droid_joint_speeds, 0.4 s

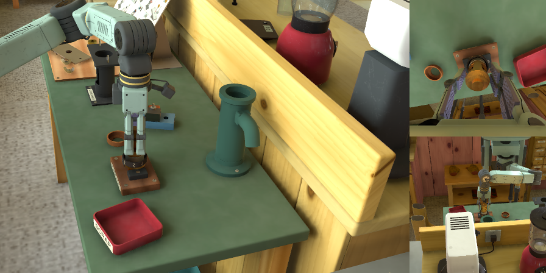R joints -33 105 73 106 70 101 -70, 638 -180 105, 0 0 -100, -14 -99 0, 51. Torso joints 545. Camera 495 -1085 718, 27 79 -54, 96 -27 8

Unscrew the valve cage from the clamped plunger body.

[0.01, -0.02, -0.01, 0.00, 0.02, 0.02, 2.06, 0.57, 0.000]
